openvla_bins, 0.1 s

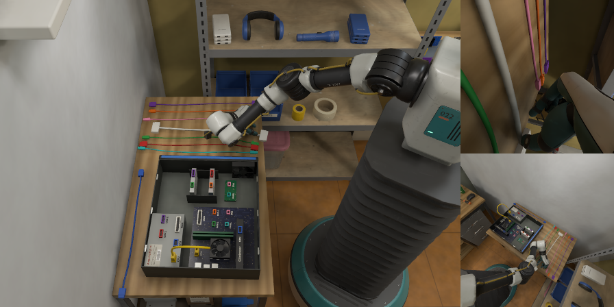R 96 -116 1573, 77 37 52, -1 -81 59, 26, tips 13 4 124, 18 46 124, 6 44 75, -10 40 66, -21 39 59. Base. Camera 1215, 0 -59 -81

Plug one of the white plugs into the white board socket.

128 128 128 128 128 128 45 128 128 128 128 128 128 128 128 128 128 128 128 128 128 128 128 128 128
